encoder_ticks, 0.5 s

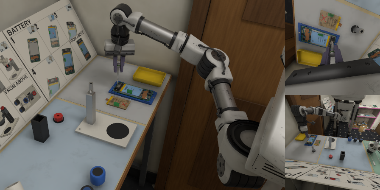R joints 61 105 -80 71 -79 104 -118, 786 -241 975, 0 0 -100, 75 66 0, 14. Torso joints 530. Base. Camera 281 561 1577, 34 -72 -61, -86 -50 10
2741,3239,1133,2861,1151,3226,703,14,530,0,0,2048

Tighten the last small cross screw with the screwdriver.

2743,3235,1142,2880,1150,3229,276,0,530,0,0,2048
